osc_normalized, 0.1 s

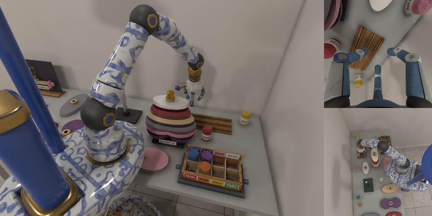R 589 -52 149, 19 8 -98, 89 40 21, 51, tips 0 -34 147, 29 16 147, -29 17 147. Base. Camera -186 -475 740, 62 51 -60, 63 -78 -2

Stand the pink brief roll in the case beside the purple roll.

[-0.005, 0.150, 0.003, 0.000, 0.000, 0.000, 0.28, 0.000, 0.000, 0.000, 0.000, 0.000, 0.000, 0.000, 0.000, 0.000, 0.000, 0.000, 0.000]
